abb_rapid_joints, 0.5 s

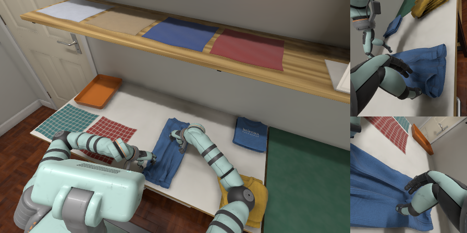R joints 84 41 -53 87 98 -74 13, 601 -14 874, 7 -1 -100, 41 91 2, 36, tips 13 15 104, 18 64 105, 4 64 105. L joints 70 54 -47 136 85 -97 77, 432 64 872, 0 0 -100, -75 66 0, 37, tips 13 -15 105, 18 -64 105, 3 -64 105. Torso joints 146. Base. Camera 103 -170 1641, 64 22 -74, 38 -92 5
T_ROB_R: MoveAbsJ [83.6,40.7,-53.0,87.2,98.2,-74.5,13.0], vmax, fine, tool0;
T_ROB_R: g_MoveTo 36.2;
T_ROB_R: Set_thumb [12.8,15.0,104.2];
T_ROB_R: Set_index [18.0,63.9,105.3];
T_ROB_R: Set_middle [3.7,63.6,104.9];
T_ROB_L: MoveAbsJ [69.8,54.1,-47.3,135.7,85.4,-97.4,77.1], vmax, fine, tool0;
T_ROB_L: g_MoveTo 36.8;
T_ROB_L: Set_thumb [12.8,-14.6,104.5];
T_ROB_L: Set_index [18.2,-64.3,105.0];
T_ROB_L: Set_middle [3.3,-63.8,105.4];
Set_torso [146.0];
Set_base [0.0,0.0,0.0];

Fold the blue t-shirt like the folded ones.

T_ROB_R: MoveAbsJ [82.7,51.7,-56.6,112.1,89.4,-78.4,51.5], vmax, fine, tool0;
T_ROB_R: g_MoveTo 36.3;
T_ROB_R: Set_thumb [13.0,15.0,104.3];
T_ROB_R: Set_index [18.0,64.4,104.5];
T_ROB_R: Set_middle [3.7,63.7,104.8];
T_ROB_L: MoveAbsJ [72.1,53.0,-50.7,137.2,83.4,-103.1,90.3], vmax, fine, tool0;
T_ROB_L: Set_thumb [12.7,-14.9,104.5];
T_ROB_L: Set_index [18.1,-64.4,105.0];
T_ROB_L: Set_middle [3.3,-63.7,105.4];
